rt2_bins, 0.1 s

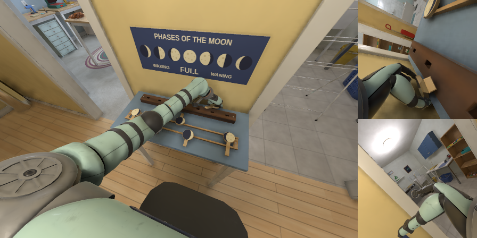R 483 -225 1317, 80 59 -5, 59 -81 -3, 81, tips 13 -10 103, 18 89 104, 3 90 105. L 650 11 814, 40 -1 -92, 0 100 -1, 34, tips 13 -8 105, 13 -70 105, 5 -38 53. Base. Head 20 46. Camera 139 26 1347, 54 23 -81, 34 -94 -5

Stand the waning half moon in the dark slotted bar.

0 128 128 128 128 128 128 0 128 128 128 128 128 128 128 128 128 127 128 130 128 128 128 197 128 128 128 128 128 128 128 128 128 128 128 128 128 128
